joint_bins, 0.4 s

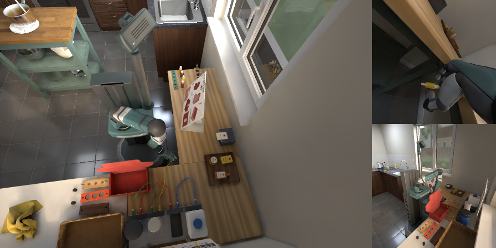R joints -50 58 140 -64 -19, 300 293 692, 27 2 -96, 41 90 13, 20, tips 16 23 106, 17 72 108, 6 44 74. Torso joints 596. Base. Camera 640 282 2037, -43 12 -89, 15 99 6

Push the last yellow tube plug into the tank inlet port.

129 136 122 126 127 53 128 128 128 128 128 128 128 128 128 128 128 128 128
